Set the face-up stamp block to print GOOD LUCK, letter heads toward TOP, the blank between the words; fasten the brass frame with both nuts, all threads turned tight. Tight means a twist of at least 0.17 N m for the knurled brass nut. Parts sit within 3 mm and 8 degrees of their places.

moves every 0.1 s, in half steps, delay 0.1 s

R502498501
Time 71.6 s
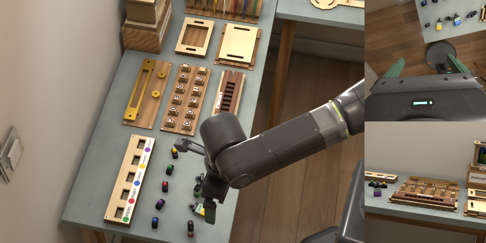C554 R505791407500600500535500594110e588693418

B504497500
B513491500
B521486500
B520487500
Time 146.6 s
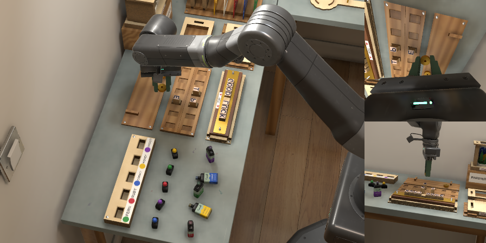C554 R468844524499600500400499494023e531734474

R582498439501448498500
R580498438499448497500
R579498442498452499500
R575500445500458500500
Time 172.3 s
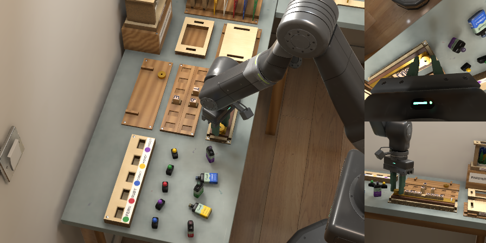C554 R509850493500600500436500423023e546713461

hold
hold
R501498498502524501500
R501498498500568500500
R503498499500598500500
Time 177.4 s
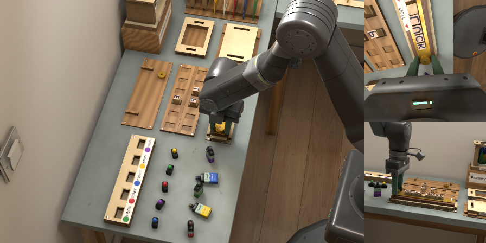C554 R509850493500600500597500475031e546713460

R501498498500396500500
R500500500500396500500
R502498501500396500500
R503498499500396500500
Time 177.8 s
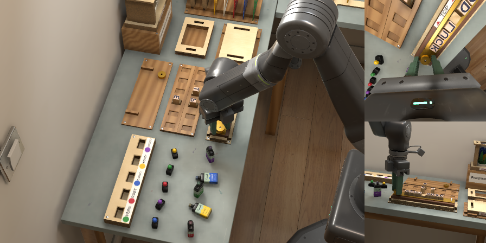C554 R509850493500600500586500551031e546713460

R503498499500396500500
R501500498500396500500
R500500500500396500500
R503498499500396500500
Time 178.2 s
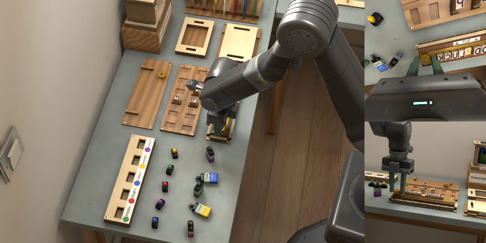C554 R509850493500600500525500597031e546713460

R503498499500396500500
R501498498500394500500
R500500500500394500500
R502500501500396500500
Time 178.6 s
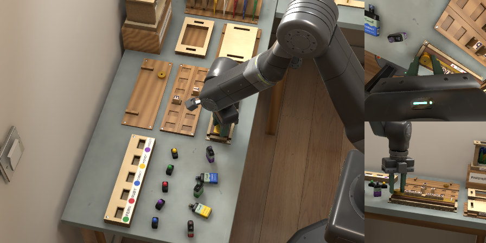C554 R509850493500600500449500586031e546713460

R503498499500396500500
R501498498500404500500
R501498498500440500500
R502500501502478501500
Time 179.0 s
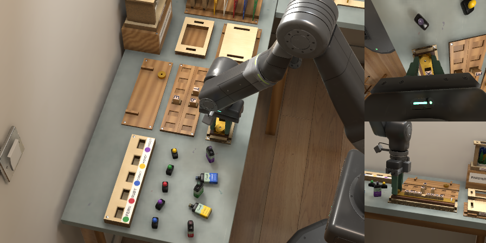C554 R509850493500600500404500527031e546713460

hold
R501498498
R501498498500500500469
hold
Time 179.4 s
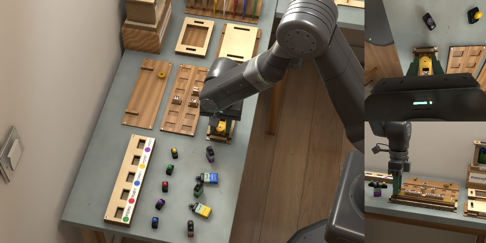C554 R509850493500600500401500517031e546713460

hold
hold
hold
hold
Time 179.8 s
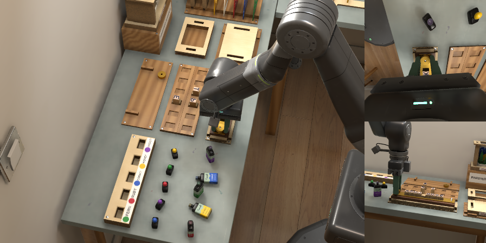C554 R509850493500600500401500517023e546713460

R503498499500508500500
R503498499500542500500
R503498499500580500500
R502498501500596500500
